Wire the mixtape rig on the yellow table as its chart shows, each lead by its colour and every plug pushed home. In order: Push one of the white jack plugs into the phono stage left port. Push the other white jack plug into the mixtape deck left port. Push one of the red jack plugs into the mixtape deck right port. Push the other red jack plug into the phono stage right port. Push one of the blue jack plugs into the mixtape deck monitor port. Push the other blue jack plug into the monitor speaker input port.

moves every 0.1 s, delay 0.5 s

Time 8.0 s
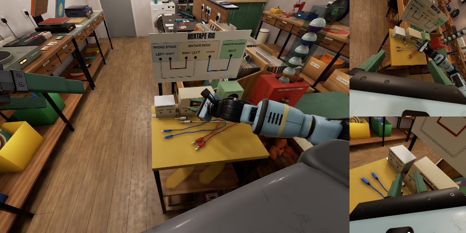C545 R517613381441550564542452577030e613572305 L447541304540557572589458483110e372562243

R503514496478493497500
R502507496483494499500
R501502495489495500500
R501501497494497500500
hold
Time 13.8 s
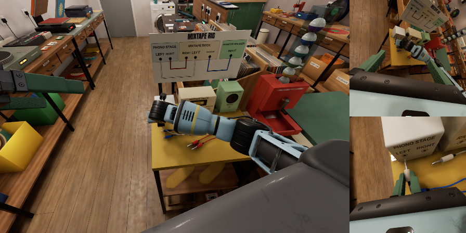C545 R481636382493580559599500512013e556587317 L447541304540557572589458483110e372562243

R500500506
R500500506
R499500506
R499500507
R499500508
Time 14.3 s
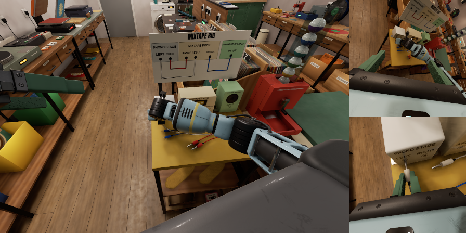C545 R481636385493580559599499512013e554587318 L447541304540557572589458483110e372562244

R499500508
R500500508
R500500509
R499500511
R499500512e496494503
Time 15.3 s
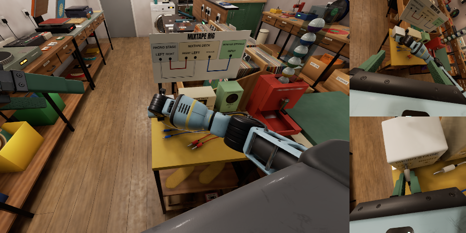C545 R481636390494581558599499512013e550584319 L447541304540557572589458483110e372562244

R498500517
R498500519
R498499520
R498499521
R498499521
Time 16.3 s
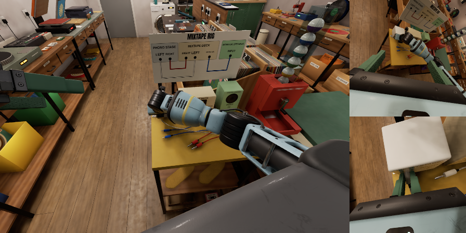C544 R480636394494583556599499512014e546582320 L447540304540556572589458483110e372562245

hold
R499502501
R500502498
hold
hold
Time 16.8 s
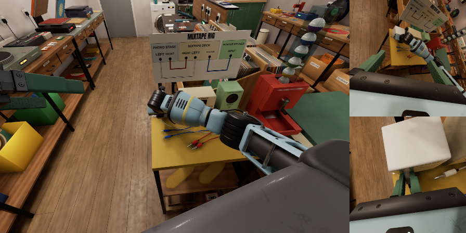C545 R480636393495583555599499512013e547583319 L447541304540557572589458483110e372562244

hold
R499502498499500500516
hold
R500501500
hold
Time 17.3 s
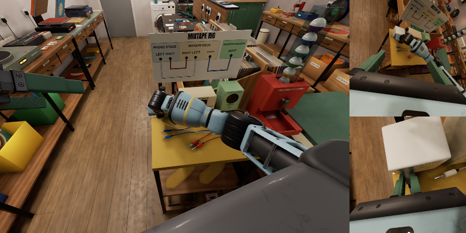C545 R481636392494583556599499512013e548583319 L447541304540557572589458483110e372562243

hold
R499499500
R500495498
R501489496
R509484492
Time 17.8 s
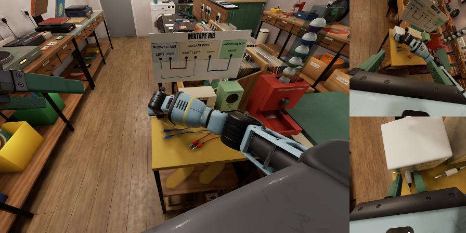C545 R481637392494583556599499512029e548583319 L447541304540557572589458483110e372562243

R521480488501500500500
R535484489501500500470
R547494495501500501500e551500500
R552505502501500501500
R551514507501500500500
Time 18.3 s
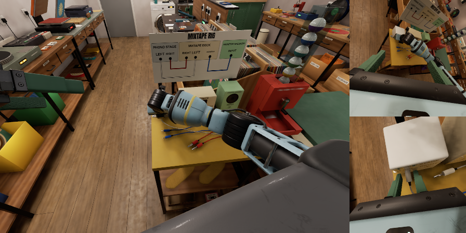C545 R482632390494583556599499512029e551583319 L447541304540557572589458483110e373562243

R543516511501500500500
R534518513501500500500
R523517512501500500500
R511513510
R505508507
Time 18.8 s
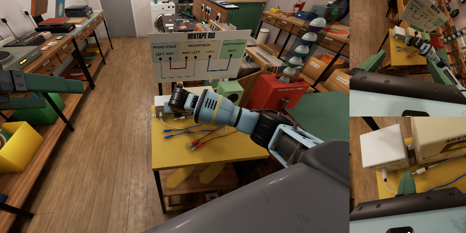C545 R505630389493581558599500512000e575584318 L447540304540557572589458483110e372562243

hold
hold
hold
R500503503501500501500
R500507506502500501500
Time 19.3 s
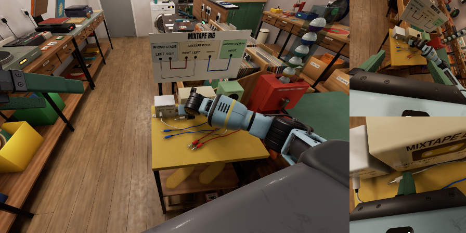C545 R516638394493581559599500512000e581585316 L447540304540557572589458483110e372562243

R500509505
R499509503
R499508501
R500507500e499499500
R501504498
R501502496
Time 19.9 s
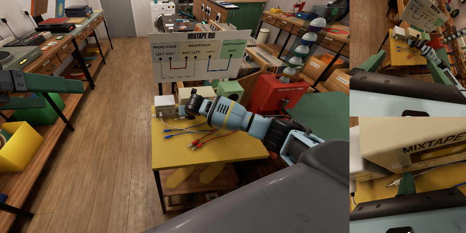C545 R516641396492580560599500512000e580586315 L447540304540557572589458483110e372562243

R501501492
R501500488
R502501484
R503501482
R503500483
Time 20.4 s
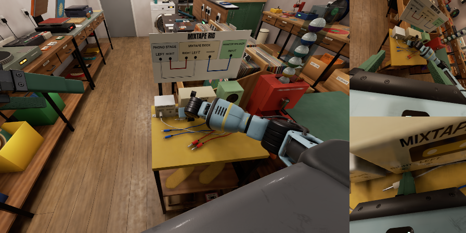C545 R516644396492579560599500512000e580587315 L447541304540557572589458483110e372562243

R502501483
R502500486
R501498489500500500530
R500492494
R500486498499497500500
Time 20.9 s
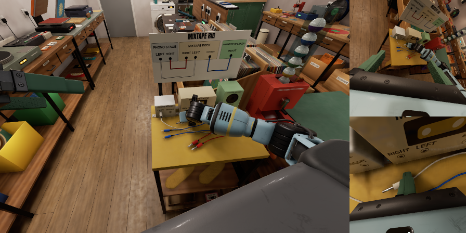C545 R517644387492579560599500512000e585588313 L447541304540557572589458483110e372562243

R498482500499489500500
R497484500500481500500e516484503
R496487500500475500500
R496489499499473500500
R496491499499473500500
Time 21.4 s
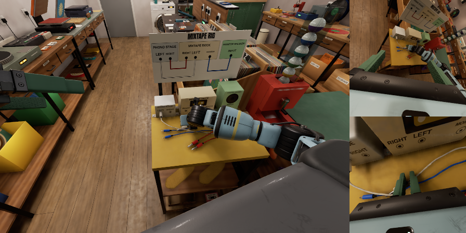C545 R517640383491580560599500514026e589588312 L447541304540557572589458483110e372562243

R497494498499473500500
R498496498500476500500
R499498498500481500500
R499500498500486500500
R500501499500491500500
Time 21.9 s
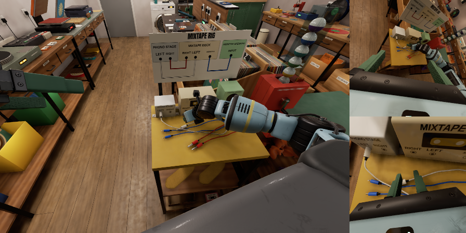C545 R515633382468580550584500554030e597579312 L447540304540557572589458483110e372562243

R501501499500496500500
hold
hold
R500501500
hold
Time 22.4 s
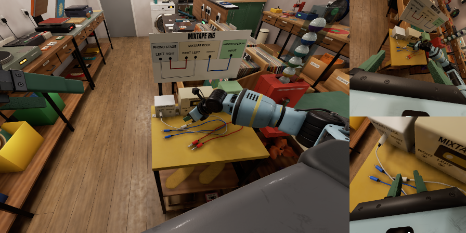C545 R515632381454580537563500578030e600576312 L447540304540557572589458483110e372562243

hold
R499500499500495500500
R499500498500489499500
R500500497500482499500
R500500495499475499500
R499499495500469499500
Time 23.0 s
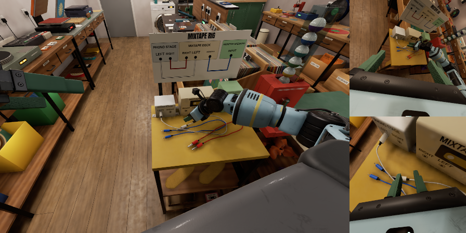C545 R515633381453580537562500579030e600576312 L447540304540557572589458483110e372562243

R499499494500466499500
R501500494500466499500e480499510
R501500494500467500500e476497512
R501500495500470500500
R502501495500475499500
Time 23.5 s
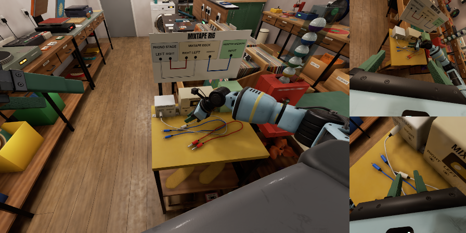C545 R515633379445582517529500596030e597576314 L447540304540557572589458483110e372562243

R501500497500482499500
R501500498500489499500
hold
hold
R500501500500500500500
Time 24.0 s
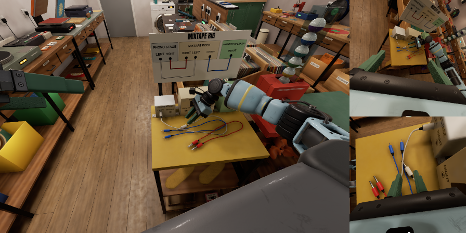C545 R516633376445582484473500596030e585575319 L447541304540557572589458483110e372562243

hold
R500500500
R500500500500500500496
R498502500500502500500
R495506501500504499500
R493510501501509499500
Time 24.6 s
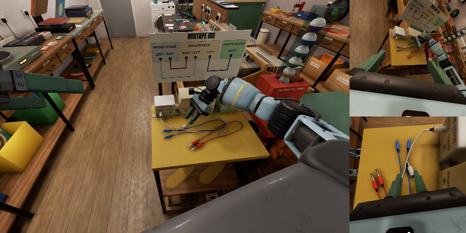C545 R516633376447582479464500593030e582575321 L447540304540557572589458483110e372562243

R491513502501514499500
R493515502501512499500
R495516501501508499500
R496512501
R498508501
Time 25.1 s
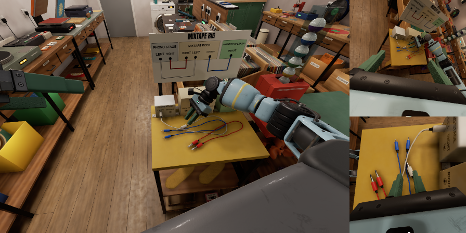C545 R515634376447583480466501594026e581575320 L447541304540557572589458483110e372562243

R499505503
R499504504
R499503505
R499503505
R499503503
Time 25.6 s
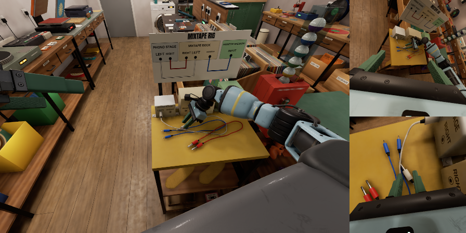C545 R511642377446584491483500598026e582579319 L447541304540557572589458483110e372562243

R500502501500500500474
hold
hold
hold
hold
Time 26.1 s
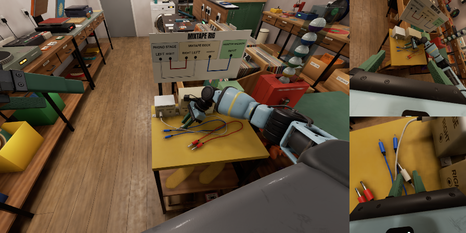C545 R511644379446584491482500598026e579580319 L447541304540557572589458483110e372562243

R503499501
R505496501500501499500
R506491499500503500500
R506486496500506500500
R509485490500514500500e535491492
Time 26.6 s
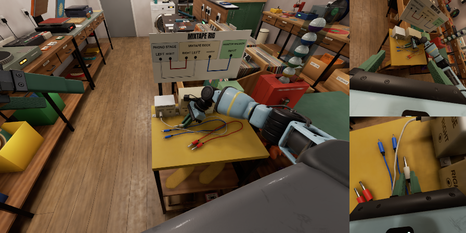C545 R511644379446584491482500598013e579580319 L447541304540557572589458483110e372562244

R511484485500523500500
R512487483499528500500
R512490483499531500500
R511493485499532501500
R511496488500532501500e522506483
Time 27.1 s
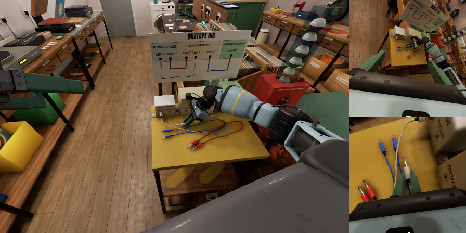C545 R513641378446584493487500599013e584579318 L447541304540557572589458483110e372562243

R511498494500533500500e513515484
R511500499499534500500e505514490
R510500506500534500500
R509504510500533500500
R508505517500533500500
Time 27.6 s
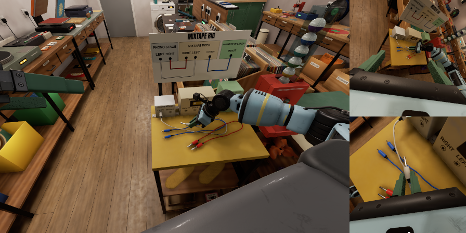C545 R520634370451584524543499590013e607574308 L447541304540557572589458483110e372562243

R506506522500532500500
R504505525500528500500
R502505526500522499500
R500503523500513499500
R499502517
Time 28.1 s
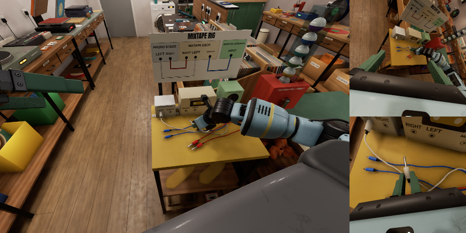C545 R525634371473584547587500549013e605581306 L447540304540557572589458483110e372562244

R499501509
R499500503
hold
hold
R501500500
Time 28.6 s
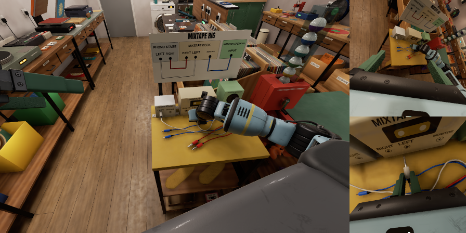C545 R527637384494584554599500512013e593586311 L447540304540557572589458483110e373561243

R502499501
R504498501501501500500
R505497501
R505497501501500501500
R504497502
R503499503
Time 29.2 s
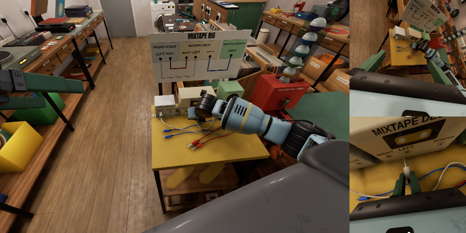C545 R527637385493584554599500513013e593586311 L447540304540557572589458483110e373562243

R501500504
R500500505
R499499506
R499499506
R499500506
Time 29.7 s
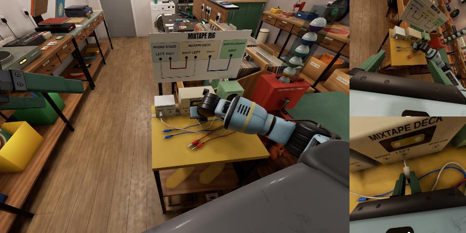C545 R529635386493583555599500512013e595585310 L447540304540557572589458483110e372562243

R499500506
R499500506e497496503
R500500506501500500500
R500500507
R499500508
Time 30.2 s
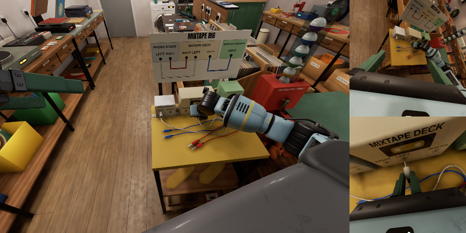C545 R529635389493583555599500512013e593585311 L447540304540557572589458483110e372562243

R499500508
R499500508
R499500510
R499500512
R499499513
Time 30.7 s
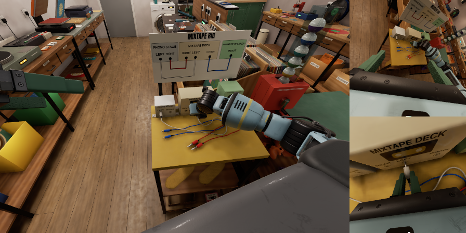C545 R528635392493583555599500512013e591584313 L447541304540557572589458483110e372562244

R499499511
R499499510
R499499512
R499499514
R499499516
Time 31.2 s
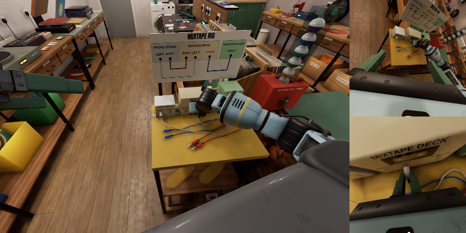C545 R528635395493583555599500512013e589584314 L447540304540557572589458483110e372562244

R499499518
R499499519
R499499519
R499498519
R499498517
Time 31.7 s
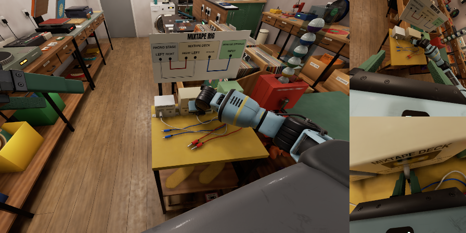C544 R528636396494585553599500512014e587584316 L447540304540556572589458483110e372562244

R499498513
R499498511
hold
hold
R500498506
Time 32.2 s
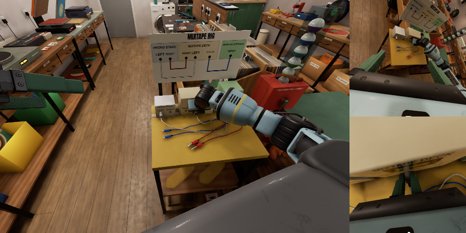C544 R527636399494585552599500512014e585584316 L447540304540556572589458483110e372562244

R501499501
R501499500
hold
hold
R500499499
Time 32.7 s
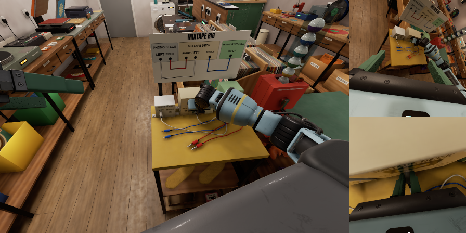C545 R528636398494584553599500512013e586584316 L447540304540557572589458483110e372562244

hold
R501499498
hold
hold
R501499499500500500516
